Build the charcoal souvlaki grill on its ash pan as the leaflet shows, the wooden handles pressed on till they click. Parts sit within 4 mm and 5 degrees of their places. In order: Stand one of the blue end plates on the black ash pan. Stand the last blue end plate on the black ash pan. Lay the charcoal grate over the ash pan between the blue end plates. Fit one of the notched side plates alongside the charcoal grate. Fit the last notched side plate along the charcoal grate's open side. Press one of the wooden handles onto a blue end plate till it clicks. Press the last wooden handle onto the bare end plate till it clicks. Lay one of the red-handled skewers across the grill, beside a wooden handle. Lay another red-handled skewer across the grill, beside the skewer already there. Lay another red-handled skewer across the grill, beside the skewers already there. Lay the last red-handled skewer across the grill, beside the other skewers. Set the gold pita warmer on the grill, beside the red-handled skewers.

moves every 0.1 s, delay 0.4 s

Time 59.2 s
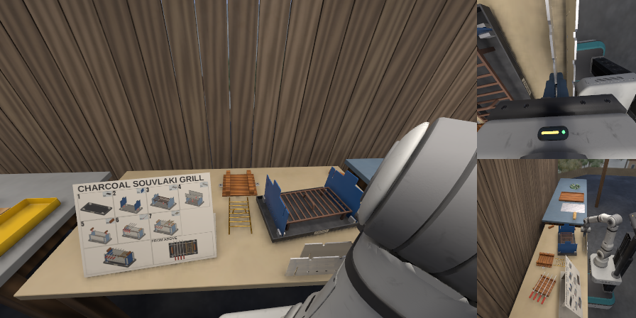C532 R596618317499600500502500400003e532516263

R497458521501531500500
R496464518500531500500
R496470515500531500500
R496474513500531500500
R495478510500531500500
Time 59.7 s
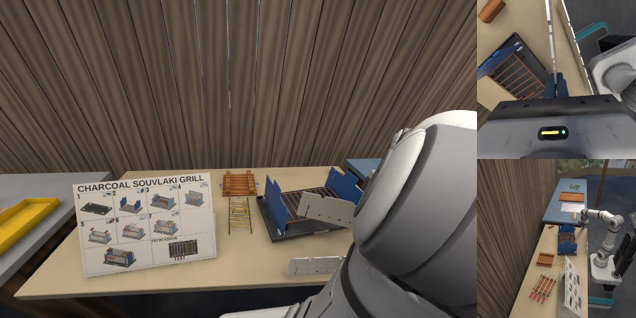C532 R595591329500600500458500409003e532516262

R495480509500531500500
R494483508500531500500
R494485507500531500500
R494487506500531500500
R494488505500530500500
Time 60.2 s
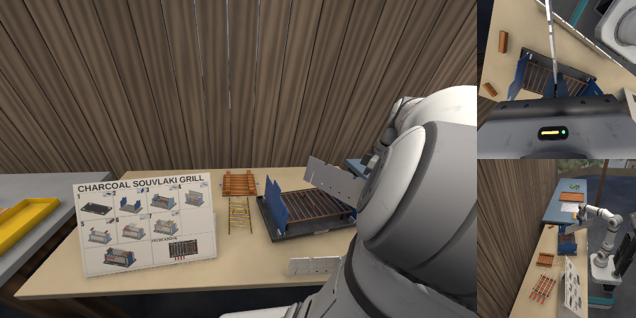C532 R593579335500600500416500446003e533516264

R494489504500530500500
R494490504500531500500
R493491504500531500500
R492492504500531500500
R492493504500531499500
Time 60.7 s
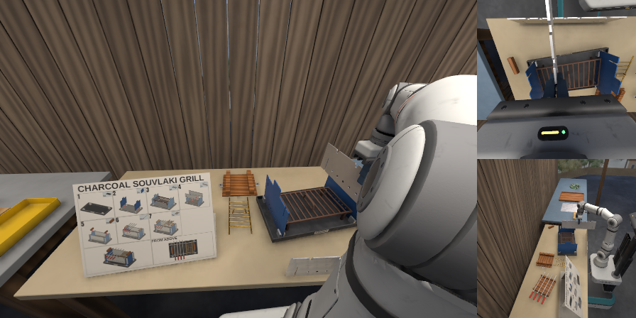C532 R590573339500600500400500499003e533516265

R492494505500531499500
R491496505501530500500
R490498506501530500500
R488500507500530500500
R487502509500530500500
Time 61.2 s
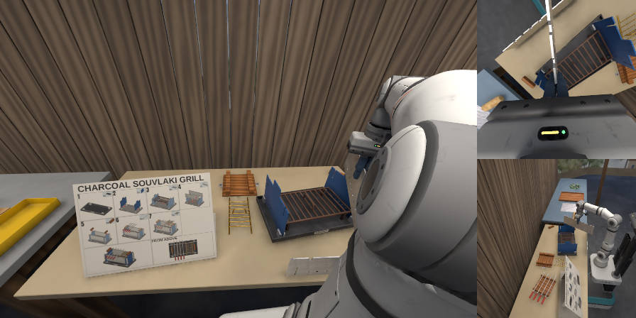C532 R586570341501600499418501558003e533516264

R486509511500527500500
R487514510500524500500
R490516507500518501500
R494515504500512501500
R498511501500507500500
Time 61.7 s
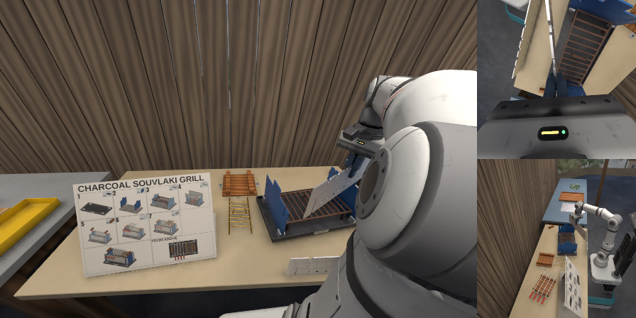C532 R581572345500600500455500589003e533516264

R499507500500505500500
R499502500
hold
hold
hold
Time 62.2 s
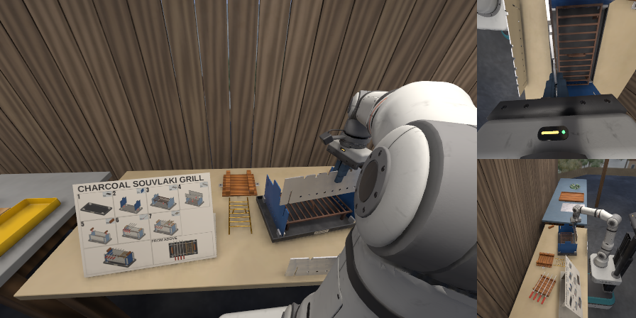C532 R577581348500600500480500598003e533516265

hold
R500497499500501499500
hold
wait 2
R500503499
R500509498500501500500
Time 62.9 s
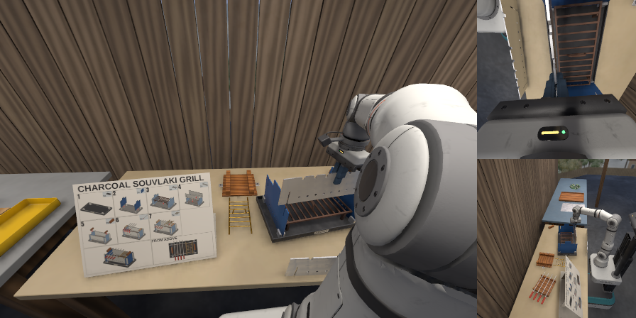C532 R577582348500600500481500598003e533516265

R499512498
R499512499
R499517499
R500523499
R500524499
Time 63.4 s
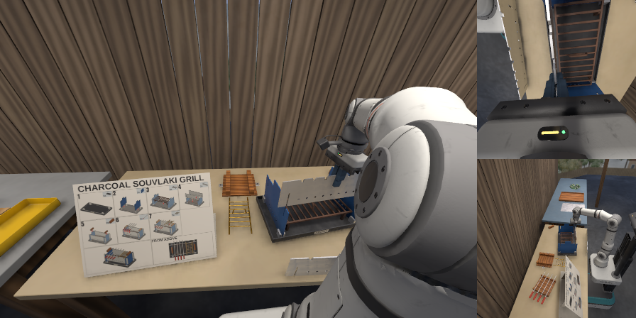C532 R577585347500600500482500598003e533516265

R500521500
R500516499
R500513499
R500516499
R499523499
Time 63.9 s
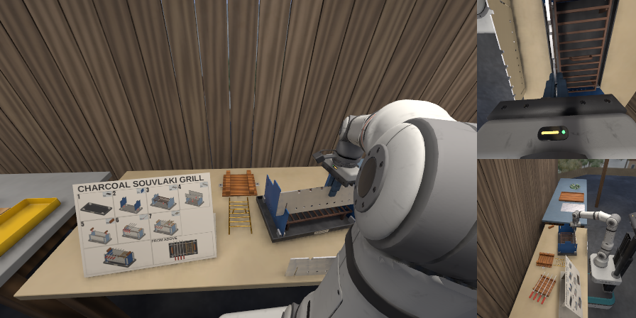C532 R577598348500600500482500598003e534516267

R499526498
R501523499
R500513499
R500507499
R500502499
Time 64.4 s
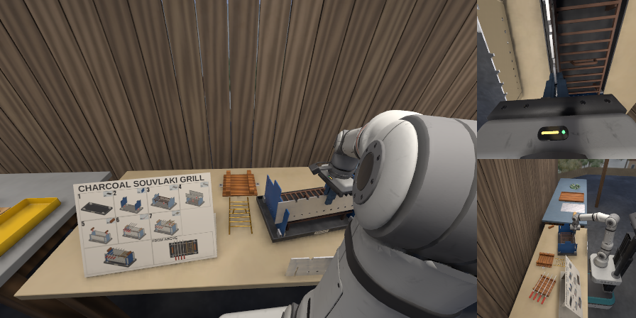C532 R577609347500600500481500598003e535516270

hold
hold
R500500499500501500516
hold
hold
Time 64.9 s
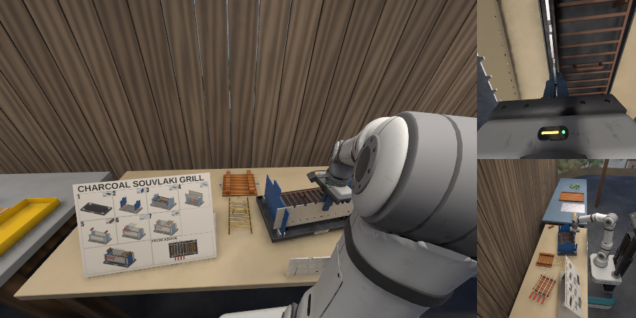C532 R577613348500600500481500598003e537517272

hold
R500499500
R500492499
R500482500
R500472500
R501466499500500500505
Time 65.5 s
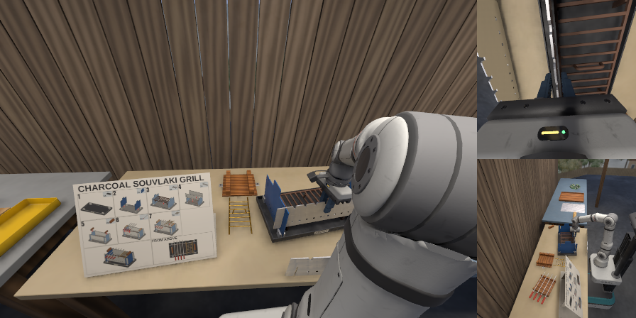C532 R577613348500600500482500598019e537517272

R501464489500501503500
R501467475499503506500
R502484457498506511500
R501504445498507514500
R502521441498507515500
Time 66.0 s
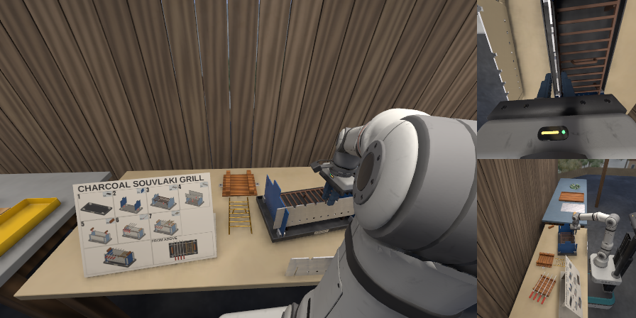C532 R577598345497600500483499599024e534516267

R502528443498505512500
R502531451499504509500
R502528461499503507500
R501522473499502504500
R501517484499501502500
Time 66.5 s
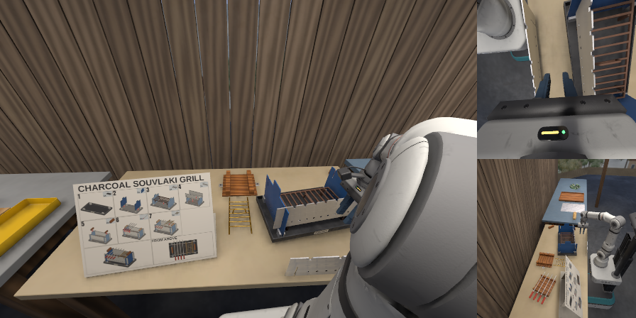C532 R578601321478597499493499600024e528516259

R500511492
R501507497
hold
R500501500
hold
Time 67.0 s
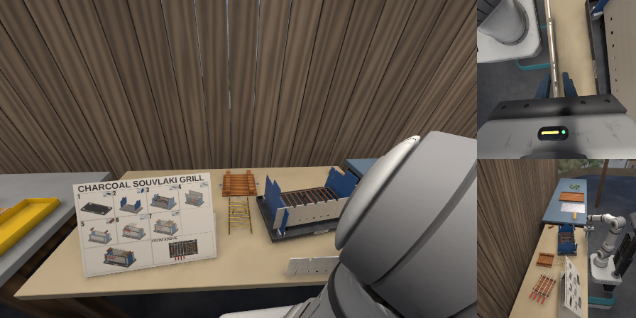C532 R579612308471596499496500600024e527516259

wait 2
R503509499
R506518499500500501500
R505528499
R502530500500500500500
R499525499
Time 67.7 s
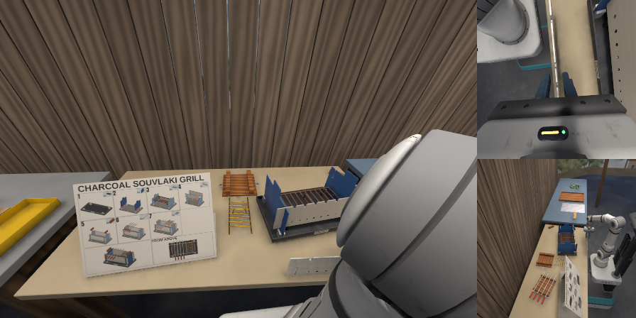C532 R579614308471596499496500600024e528516260

R500516500500500499476
R501509500
R500505500500500500500
R500502500
hold
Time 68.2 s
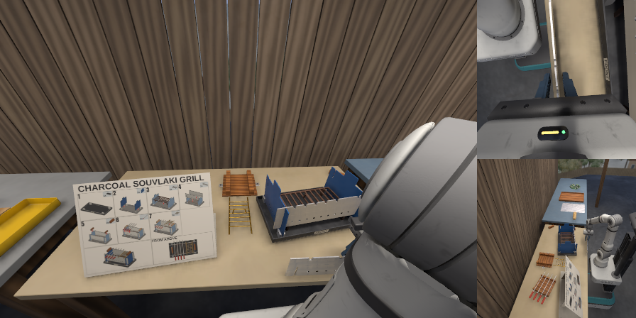C532 R580626308470595499496500600023e535516265

hold
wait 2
R500490499
R500479500
R500463501500496500500
R499449503500490499500
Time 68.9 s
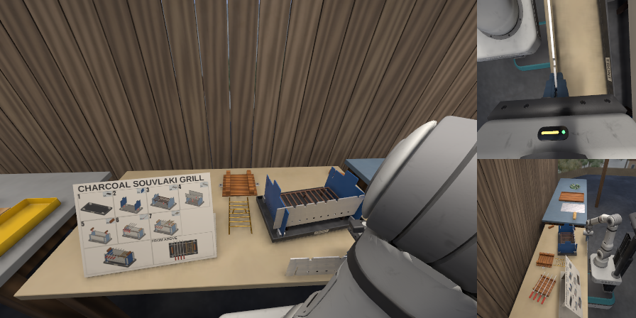C532 R581627308470596499496500600003e536516265

R497439506500482499500
R495434510501475500500
R494436513501471500500
R494440516501469500500
R494447518501468500500
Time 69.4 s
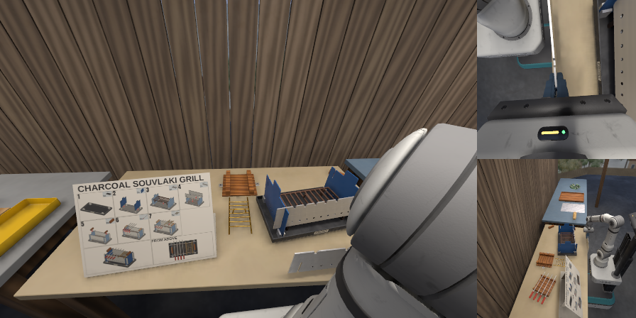C532 R579606309471595493478501598003e528516260

R494454519501468500500
R495461521501469500500
R495465522500469500500
R496470525500468500500
R496474527501468500500
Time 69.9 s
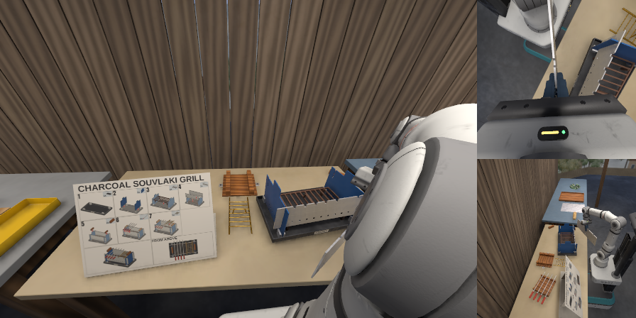C532 R576581316477595480434500575003e528516258

R496478528501469500500
R497480528501469500500
R497483529500469500500
R497485530501469500500
R497488531501469500500
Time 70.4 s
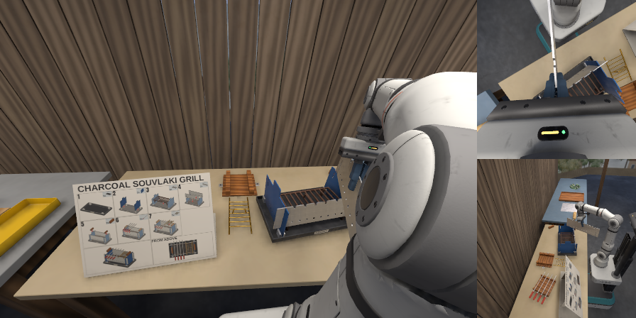C532 R574567329492595471404500527003e533516264

R498490532501468501500
R498492533500468501500
R498493534500469500500
R498495534501469500500
R498497535501469500500
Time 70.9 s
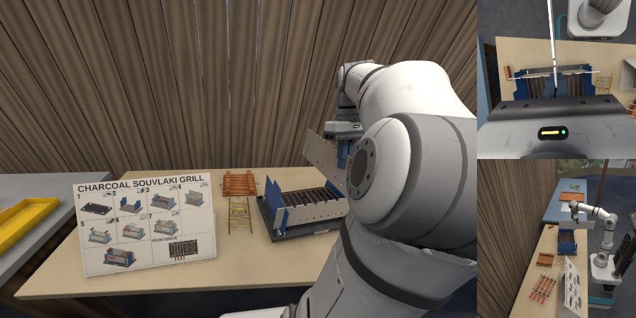C532 R572561344509596472404500471003e536517273

R499500535501469500500
R499502536500469500500
R500505536500468501500
R500507537500468501500
R501513536500469500500
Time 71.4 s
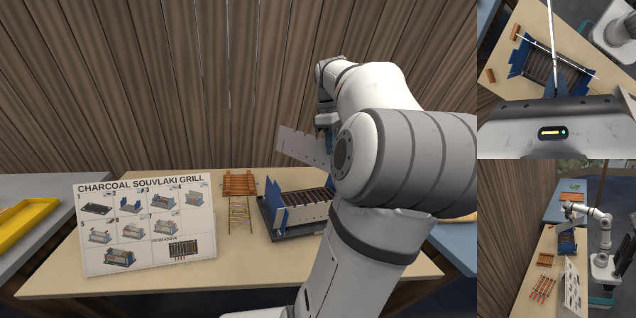C532 R572561363524595482440500420003e537518283

R501518534500469500500
R501525529501471500500
R501528523501475501500
R501527514500483500500
R500522507500489500500
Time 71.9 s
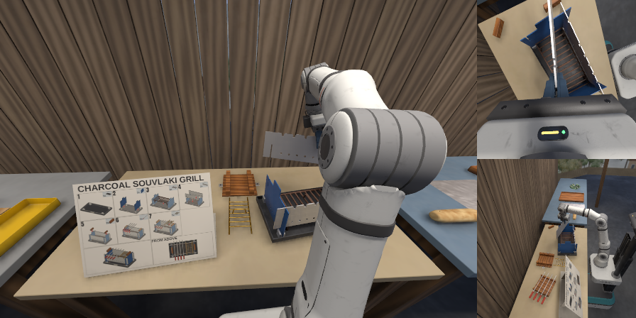C532 R572567380530595495487499401003e537521291

R500514502500494500500
R499507499500496501500
R500502499
hold
hold
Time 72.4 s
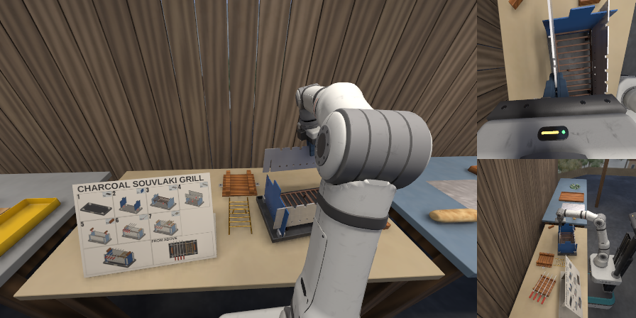C532 R572581388529595505518500402003e538521293

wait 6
R499496498
hold
hold
hold
R499503499
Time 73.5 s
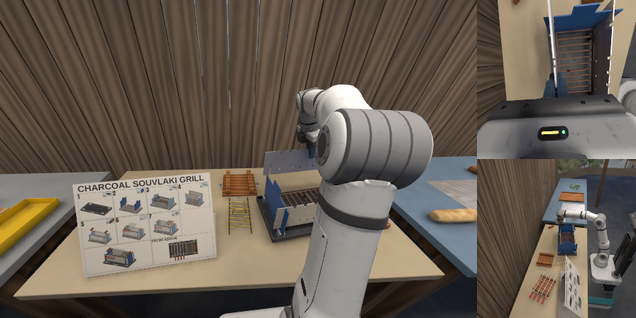C532 R572582388529596505518500402003e538521293

R499509500
R499512500
R499512500
R499517498
R499523498
R500525499
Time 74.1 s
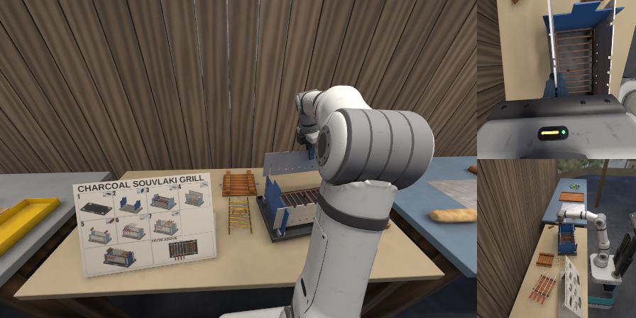C532 R572585388529596505518500402003e538521293

R500521499
R500516499
R499513499
R499516499
R499522499
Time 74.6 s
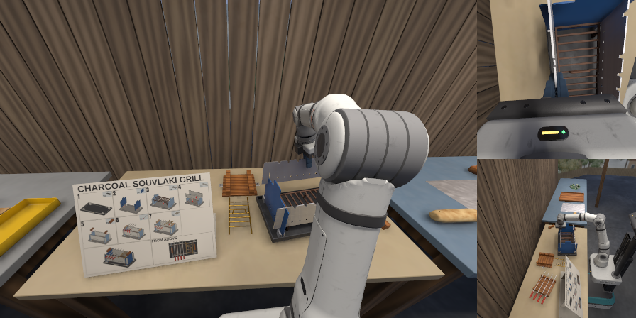C532 R572596388529596505518500402003e538522295

R499523499
R499520499
R499513499
R500507499
R500501499
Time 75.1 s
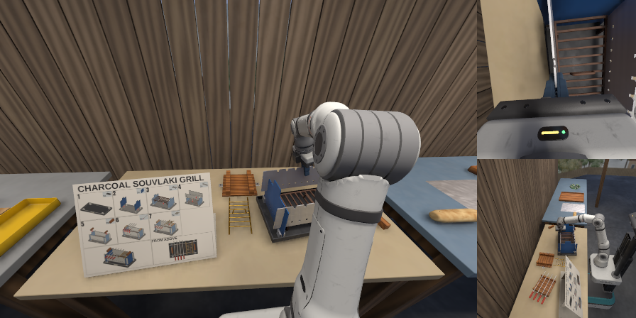C532 R572607388529596505518500402003e538523297

hold
hold
hold
R500500499500500501516
hold
